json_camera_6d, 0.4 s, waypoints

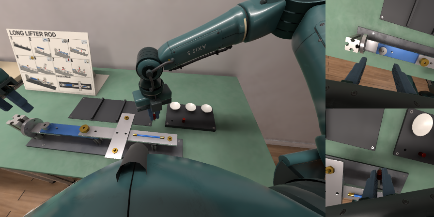R -32 27 463, 0 64 77, 94 -27 22, 11. L -429 -5 369, 0 64 77, 100 6 -4, 57. Base. Head -10 50. Camera 486, 0 -64 -77
{"right": {"position": [-0.032, 0.027, 0.463], "rotation": [-0.350, -0.718, 0.602, 0.937, -0.270, 0.224], "gripper": 0.011}, "left": {"position": [-0.429, -0.005, 0.369], "rotation": [0.073, -0.766, 0.639, 0.997, 0.059, -0.044], "gripper": 0.057}, "base": [0.000, 0.000, 0.000], "head": [-0.173, 0.873]}

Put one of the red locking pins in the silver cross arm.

{"right": {"position": [-0.107, 0.037, 0.405], "rotation": [-0.580, -0.624, 0.523, 0.814, -0.448, 0.370], "gripper": 0.000}, "left": {"position": [-0.429, -0.005, 0.369], "rotation": [0.074, -0.766, 0.638, 0.997, 0.059, -0.044], "gripper": 0.057}, "base": [0.000, 0.000, 0.000], "head": [-0.174, 0.872]}
